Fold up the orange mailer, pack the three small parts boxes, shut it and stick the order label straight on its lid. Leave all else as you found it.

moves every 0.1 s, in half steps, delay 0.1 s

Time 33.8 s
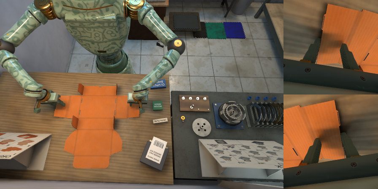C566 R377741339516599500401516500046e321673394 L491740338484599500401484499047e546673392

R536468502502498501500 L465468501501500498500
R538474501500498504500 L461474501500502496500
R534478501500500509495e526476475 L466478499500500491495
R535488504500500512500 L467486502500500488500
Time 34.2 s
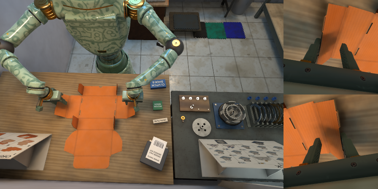C566 R383735339512599500401512499045e324670390 L485734338488599500401488500043e543669389

R534500501500500512489 L469500503501500487489
R530512501501500514500 L474512501501500487500
R518518501499500513484 L481518501500500488484
R504516500501500507500 L497522501499500493500
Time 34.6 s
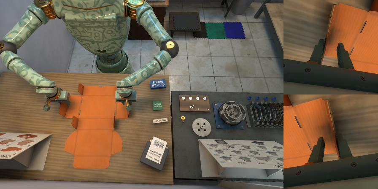C566 R389735340502600500400502499016e331667385 L479734338498600500400498499016e536667384

R493508501 L507510499
L508502502
hold
hold
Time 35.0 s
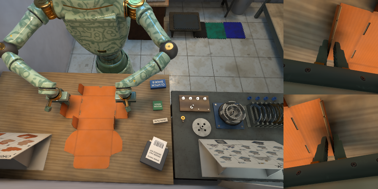C566 R388737339500600500400500500014e332668384 L480736338500600500400500499014e535668383

R499500502500500500486 L499500502500500500486
hold
hold
hold
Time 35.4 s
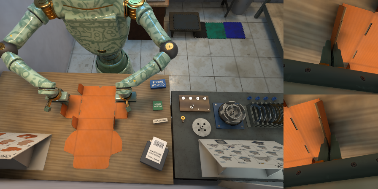C566 R387737339499600500400499500002e332667384 L481736338501600500400501499002e535668383

R506498501 L496498500
R506490501 L496490500
R506478501 L495480501
R511464501 L490464501
R515456502 L486454501
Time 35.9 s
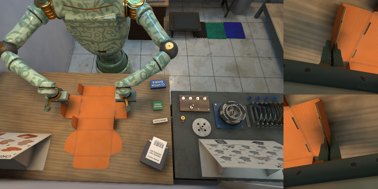C566 R388735339499600500400499500002e332666384 L480734338501600500400501500002e535667383

R512468502 L488468500
L493488501
hold
hold
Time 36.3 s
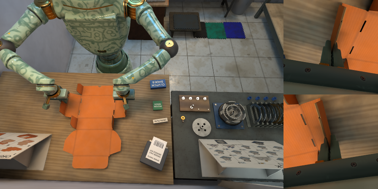C566 R389729340499600500400499500002e333663383 L478728338500600500400500500002e535663382

R518478501 L482476499
R537458500 L465458501
R547458502 L453456501
R555466501 L447464500
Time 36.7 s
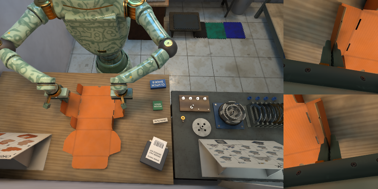C566 R393725339499600500400499500002e335660382 L475724338501600500400501500002e532661381

R552476502 L448476498
R545486502 L454486499
R527494501 L472492500
R506496501 L493498501
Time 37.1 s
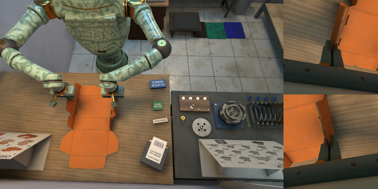C566 R404720340499600501400499500002e343657378 L464718338501600500400501500002e525657377

R480502503 L521504500
R458510501 L545510502
R449520501 L552518502
R451526502500498500528 L547524502500498500528
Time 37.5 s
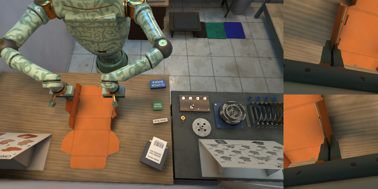C566 R400720339500600500400500500002e340657379 L468719338500600500400500500002e528658378

R462520502 L536520502
R475504500500500500519 L524506502501500498528
R486470501 L513470501
R495436501 L504436500
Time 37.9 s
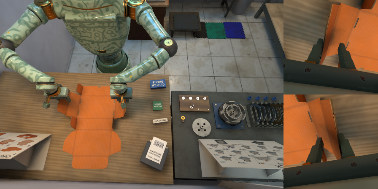C566 R392724339500600500400500499036e334660382 L476723338500600500400500500036e534661381

R501416503 L502416501500498500500
R511418501498494499506 L497418505500506500513
R546450496495464497500 L486454524499538502500
R582486494491432492506 L475494543497574505512
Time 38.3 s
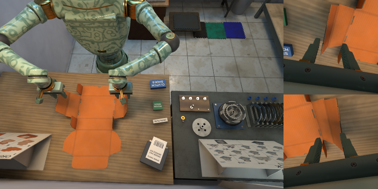C566 R392708339501600499400501497042e333651383 L476707338500600500400500502049e534651382

R601502493490416490500 L473512551497590505500
R603502492488414489506 L469512554495590504512
R601502493488414489500 L468512556495590504500
R601502496488414489507 L468512556497590505512
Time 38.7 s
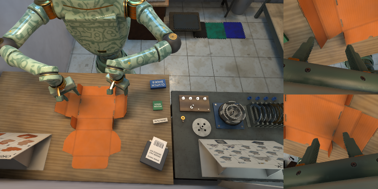C566 R412707338509599495418505443054e344656377 L470708349496600498420498560073e537656383

R602502494486414488500 L471512555496590507500
R600508495486416488504 L472516553496588507505
R590530496488426489500 L477536544498570503500
R574556499492438491500 L482554531499548502500
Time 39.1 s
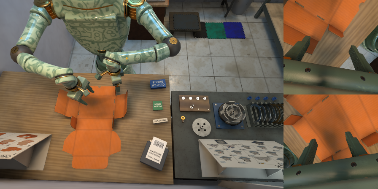C566 R434708336521598497471503404065e360664373 L464711361491600498477499597090e537663384

R542588499494464494500 L490540517499524502500
R514602499497488498500
R499566502 L499500502500500500500
R499524502
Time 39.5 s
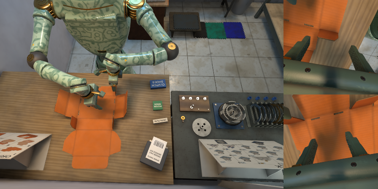C566 R445724336525597501501501400065e370677374 L462719365490599500499500600090e537670384

R500504500
hold
hold
hold
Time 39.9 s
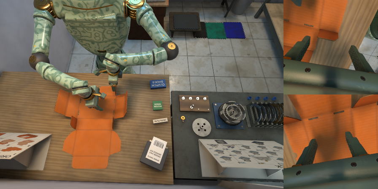C566 R445728336526597500501500400065e370679375 L462719365490599500499500600090e536670384

R493530496 L499522495
R489560491500502500500 L496546491500502500500
R492562493 L495558493
R498546499 L497556498
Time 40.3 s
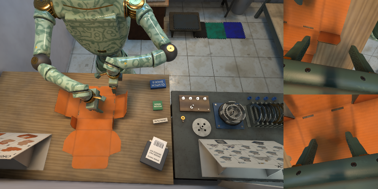C566 R443736335526597501500501400065e370683376 L461726363490599500500500600090e536674385

R501534503 L500548500e499540511
R500524500 L501536498
R498516499 L501522494
R499512502 L500508491
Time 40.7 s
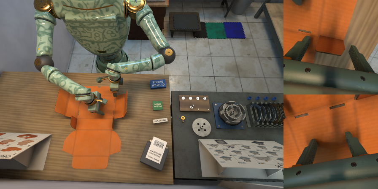C566 R443743335526597500500500400065e371687377 L461736362490599500500500600090e535682386

R499510502 L499502490
R499514502 L500498488
R499518502 L500492488
L501484487
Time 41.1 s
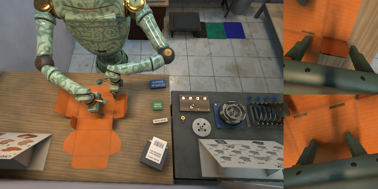C566 R443744335526597500500500400065e371688378 L461736360490599500500500600090e534682386

L502476485
L500470479
L502466469
L503462458
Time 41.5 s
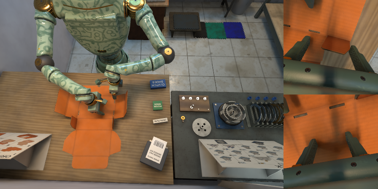C566 R443744335526597500500500400065e371688378 L461731357490599500500500600090e533679385

R499518502 L501468450
L500478443
L501490441
L501500441
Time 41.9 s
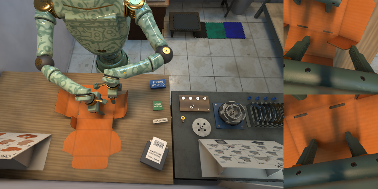C566 R443744335526597500500500400065e371688378 L461724347489599501500499600090e530675382

L501510445
L500516452
L500520463
R499510502 L500522472
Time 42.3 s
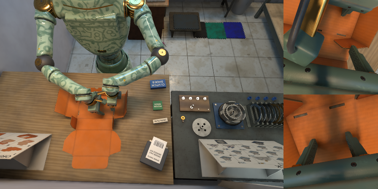C566 R443744335526597500500500400065e371688378 L461725336489599502500498600090e525675379

R499468502 L502520485
R499420502500500500500
R500388509 L501510503
R498394524499500497500
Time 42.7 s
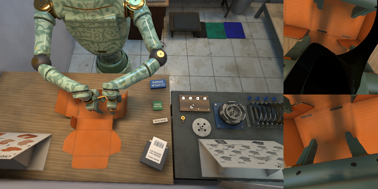C566 R443733335526597500500500400065e369684376 L461727333489599502500498600090e523676378

R490432559501500494500
R483478591501500489500
R481520595501500489500
R484548576502498492500
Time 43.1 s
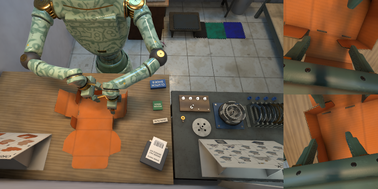C566 R440722349532595498499499400065e358679376 L461727333489599502500498600090e523676378

R492570542
R498578515503500499480
R498550503
R499516502
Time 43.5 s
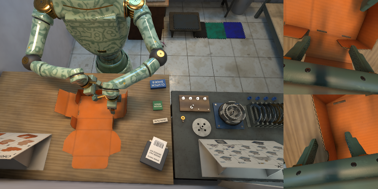C566 R439736357534594500500500400048e352689381 L461727333489599502500498600090e523676378

hold
R500500500500500500475
R500500500
hold
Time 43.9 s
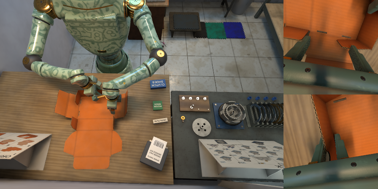C566 R439737357534594500500500400020e352690382 L461727333489599501500499600090e523676378

hold
R500498500500500500480
hold
R500500500
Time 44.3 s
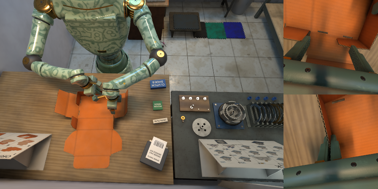C566 R439737357534594500500500400003e352690382 L461728333489599501500499600090e523676378

hold
L500496496497500501493
L500474472
L499450442500500500504
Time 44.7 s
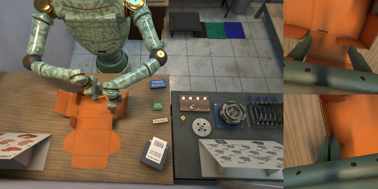C566 R439737357534594500500500400003e352690382 L461727332489599500500500600083e523677379

R499502502 L497456416
R499504502 L497480400
L497522416
L499552442
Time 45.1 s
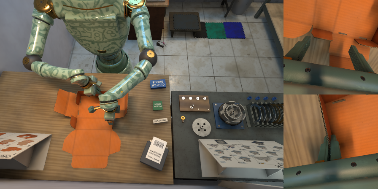C566 R439737357534594499500499400003e352690382 L461720313489599502500498600089e510671373

L501542470
hold
hold
hold
